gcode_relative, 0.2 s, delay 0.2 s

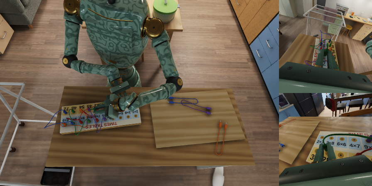R 408 208 959, 58 67 -47, 76 -65 1, 13. L 545 102 1078, 30 -82 -49, -94 -34 0, 13. Base. Camera 763 375 1849, -45 -12 -89, -33 94 4

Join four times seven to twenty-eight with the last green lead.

T1 G91 G1 X-0.7 Y-1.0 Z-3.2 A0.0 B0.0 C0.0 S0.3
T2 G91 G1 X0.0 Y0.0 Z0.0 A0.0 B0.0 C0.0 S0.0
